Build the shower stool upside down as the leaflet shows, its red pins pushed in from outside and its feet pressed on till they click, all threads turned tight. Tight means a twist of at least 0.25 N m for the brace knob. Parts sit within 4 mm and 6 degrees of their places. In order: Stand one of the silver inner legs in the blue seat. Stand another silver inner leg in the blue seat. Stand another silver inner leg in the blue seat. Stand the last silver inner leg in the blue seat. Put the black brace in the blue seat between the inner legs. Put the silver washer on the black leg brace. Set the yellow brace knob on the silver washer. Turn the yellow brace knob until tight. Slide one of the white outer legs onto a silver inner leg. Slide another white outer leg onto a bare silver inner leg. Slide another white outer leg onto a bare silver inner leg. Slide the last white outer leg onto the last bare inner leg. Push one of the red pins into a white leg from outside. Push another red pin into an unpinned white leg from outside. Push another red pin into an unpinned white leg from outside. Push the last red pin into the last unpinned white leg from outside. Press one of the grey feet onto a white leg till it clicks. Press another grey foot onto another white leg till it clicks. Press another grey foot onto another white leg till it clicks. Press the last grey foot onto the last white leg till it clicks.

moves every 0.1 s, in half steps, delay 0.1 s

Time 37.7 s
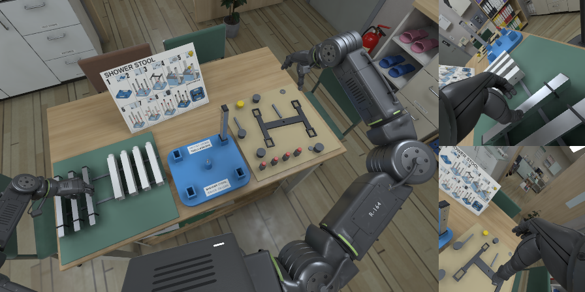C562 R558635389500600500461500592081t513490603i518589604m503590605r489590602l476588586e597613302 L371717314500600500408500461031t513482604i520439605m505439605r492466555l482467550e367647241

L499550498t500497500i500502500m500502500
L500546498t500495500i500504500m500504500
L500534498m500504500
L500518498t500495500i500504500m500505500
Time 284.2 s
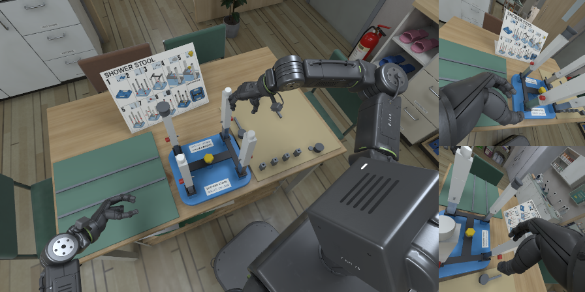C562 R524651367501600503404500529052t512507604i520571606m506572605r492534555l482533550e623623364 L434673294586543526544461419036t513485604i519437606m505436605r492466555l482467550e440644196

R634556513494508498500
R634558513494508498500
R631560513494506498500
R630562515494506498500
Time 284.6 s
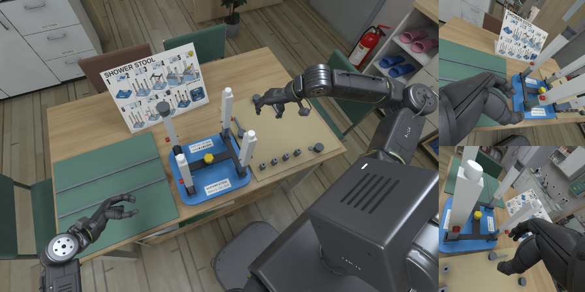C562 R544659369501600500406501533052t512507604i520571606m506572605r492534555l482533550e639629354 L434673294586543526544461419036t513485604i519437606m505436605r492466555l482467550e440645196

R628564514494506498500
R626566513494508498500
R625570511496508499500
R622572512496508499500e549514401
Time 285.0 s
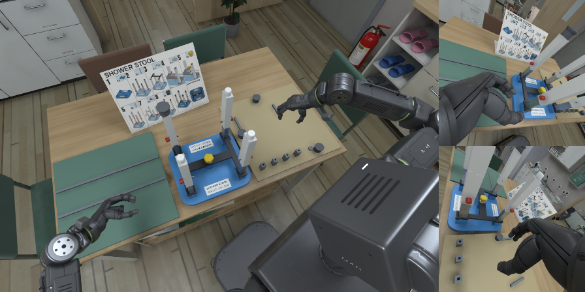C562 R566670372501600497407502537052t512507604i520571606m506572605r492534555l482533550e655634336 L434673294586543526544461419036t513485604i519437606m505436605r492466555l482467550e440645196

R622574512497508500500e541512405
R619578509497508500500e531510414
R616582506e523512424
R610586504501506498500
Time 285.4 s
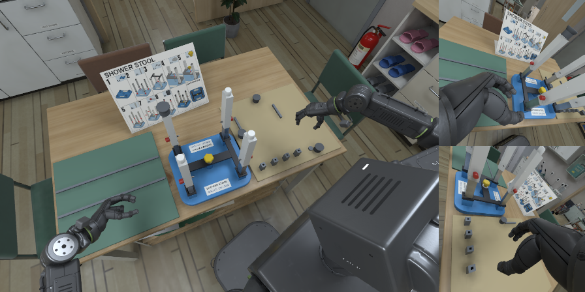C562 R589685374500600494409503541052t512507604i520571606m506572605r492534555l482533550e664637315 L434673294586543526544461419036t513485604i519437606m505436605r492466555l482467550e440645196

R607592502503508500500
R599598498506508499500
R592602495508508499500
R573596492508506499500e501528470
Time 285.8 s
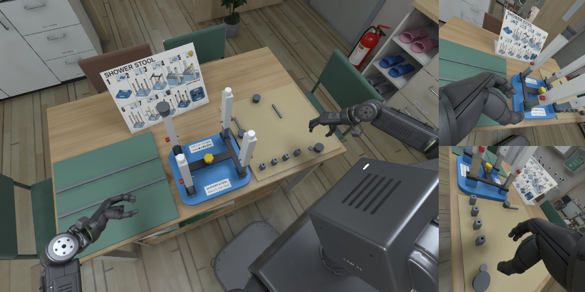C562 R607702375500600496411501545052t512507604i520571606m506572605r492534555l482533550e666639306 L434673294586544526544461419036t513485604i519437606m505436605r492466555l482467550e440645196

R553584492507506498500
R532564492
R517544495503504500500
R507524498
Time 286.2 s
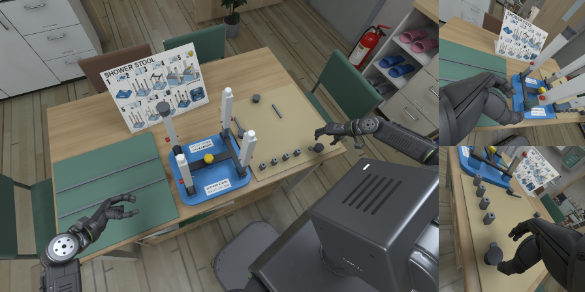C562 R616715374500600499412500548052t512507604i520571606m506572605r492534555l482533550e666642304 L434673294586544526544461419036t513485604i519437606m505436605r492466555l482467550e440645196

R503512500
hold
hold
hold
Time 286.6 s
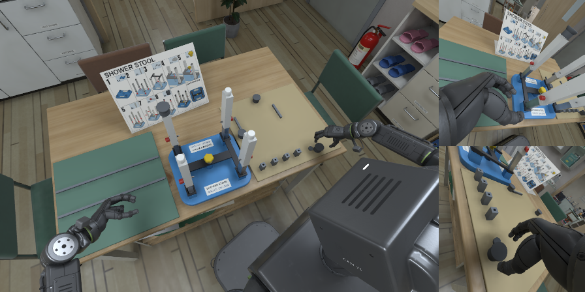C562 R616718374500600500413500549052t512507604i520571606m506572605r492534555l482533550e666644304 L434673294586544526544461419036t513485604i519437606m505436605r492466555l482467550e440645196

hold
hold
R500498497
R497500497
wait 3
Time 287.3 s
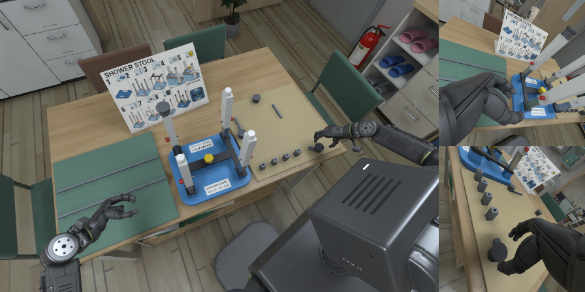C562 R616718374500600500413500549052t512507604i520571606m506572605r492534555l482533550e666643304 L434673294586544526544461419036t513485604i519437606m505436605r492466555l482467550e440645196

R501520498
R501540498501500498500
R501556498
R500554500t500503500i500498500m500497500
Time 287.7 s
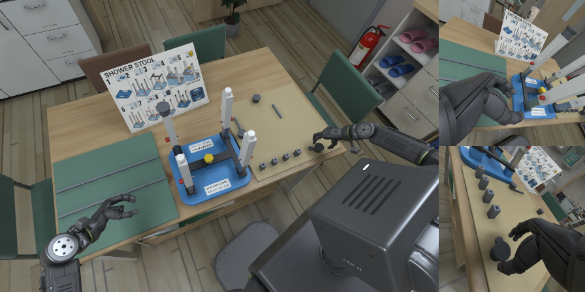C562 R616724374500600500413500549052t512507604i520571606m506572605r492534555l482533550e665645306 L434673294586544526544461419036t513485604i519437606m505436605r492466555l482467550e440645196

R498540499t500506500i500496500m500495500
R500522497i500496500m500495500
R500508497t500505500i500495500m500495500
Rt500504500i500495500m500495500
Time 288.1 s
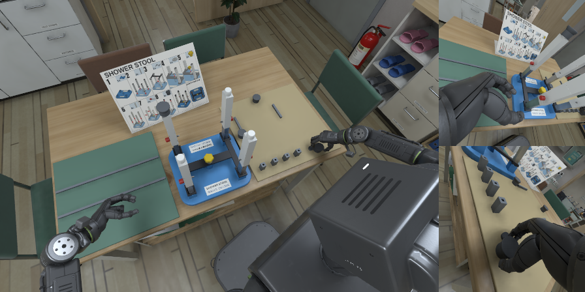C562 R616729374500600500413500549042t513512604i520567606m506566605r492534555l482533550e665647308 L434673294586544526544461419036t513485604i519437606m505436605r492466555l482467550e440645196

R501500498t500504500i500495500m500495500
Rt500504500i500494500m500495500
Rt500504500i500494500m500495500
Rt500504500i500494500m500495500
